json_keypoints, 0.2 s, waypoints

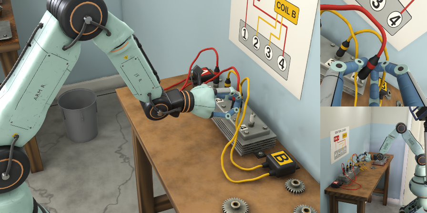R 615 41 169, 97 -7 -22, -3 -98 18, 8, tips 0 -21 146, 4 6 141, -6 6 140. Base. Camera 31 -821 859, 31 76 -57, 92 -40 -3
{"arm": {"points": [498.7, 49.5, 195.7, 615.7, 55.4, 166.2, 615.0, 27.4, 171.3], "thumb": [0.0, -21.1, 145.8], "index": [3.7, 6.1, 140.6], "middle": [-6.2, 5.7, 140.4]}, "base": [0.0, 0.0, 0.000]}

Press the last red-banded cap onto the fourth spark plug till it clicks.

{"arm": {"points": [527.4, 52.1, 176.5, 649.7, 66.7, 168.4, 643.0, 9.3, 171.1], "thumb": [2.0, 22.1, 109.8], "index": [-27.4, -15.9, 102.7], "middle": [14.4, -23.2, 117.3]}, "base": [-0.1, 0.0, 0.000]}
